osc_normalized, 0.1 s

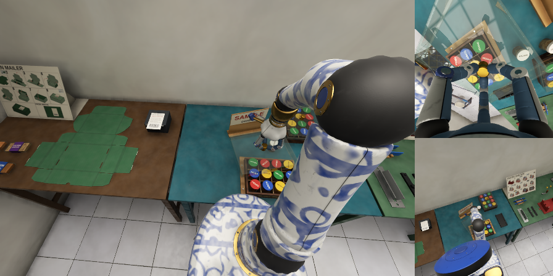R 418 -49 202, 1 1 -100, 48 -88 0, 18, tips 0 -19 144, 14 8 143, -14 8 143. Base. Camera 13 157 795, 58 5 -81, 8 -100 0

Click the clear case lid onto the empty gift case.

[-0.077, -0.087, -0.063, 0.006, -0.005, -0.089, 0.96, 0.000, 0.000, 0.000, 0.000, 0.000, 0.000, 0.000, 0.000, 0.000, 0.000, 0.000, 0.000]
